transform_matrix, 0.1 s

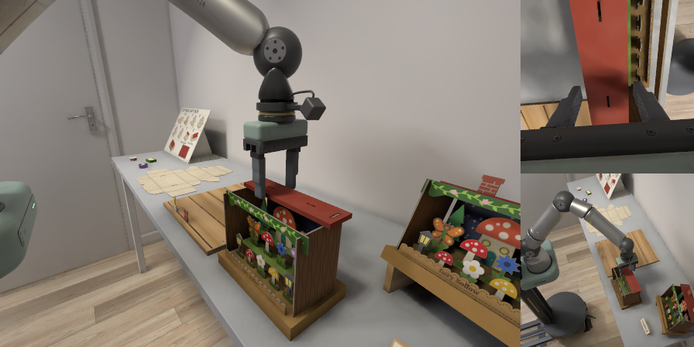R 528 -270 155, 0 0 -100, -100 0 0, 64. Base. Camera 251 -586 315, 58 76 -30, 80 -61 -1
matrix: -0.002 -1.000 0.002 0.528 -1.000 0.002 -0.001 -0.270 0.001 -0.002 -1.000 0.155; gripper: 0.064
base: 0.000 0.000 0.000

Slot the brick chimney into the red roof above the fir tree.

matrix: -0.002 -1.000 0.002 0.528 -1.000 0.002 0.000 -0.270 0.000 -0.002 -1.000 0.168
